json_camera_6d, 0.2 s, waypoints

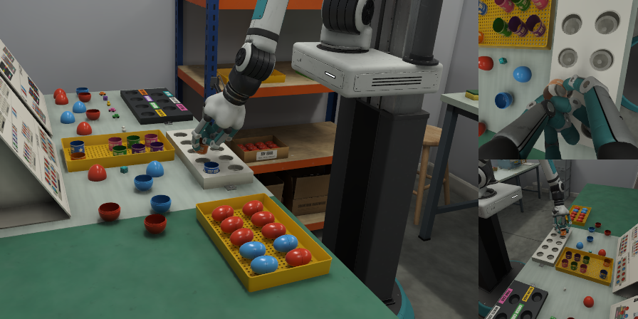R -83 -38 1238, -47 69 54, 75 64 -17, 20, tips 0 29 98, 23 -7 148, 5 -12 115, -6 -11 115, -22 -7 148. Camera 527, 5 -92 -39
{"arm": {"position": [-0.083, -0.038, 1.238], "rotation": [0.469, -0.326, 0.821, 0.748, 0.642, -0.172], "gripper": 0.020, "thumb": [0.000, 0.029, 0.098], "index": [0.023, -0.007, 0.148], "middle": [0.005, -0.012, 0.115], "ring": [-0.006, -0.011, 0.115], "little": [-0.022, -0.007, 0.148]}}

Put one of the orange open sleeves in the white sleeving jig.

{"arm": {"position": [-0.078, -0.026, 1.242], "rotation": [0.479, -0.325, 0.815, 0.743, 0.645, -0.180], "gripper": 0.022, "thumb": [0.000, 0.028, 0.100], "index": [0.005, -0.005, 0.139], "middle": [-0.008, -0.013, 0.102], "ring": [0.008, -0.013, 0.103], "little": [-0.004, -0.006, 0.140]}}
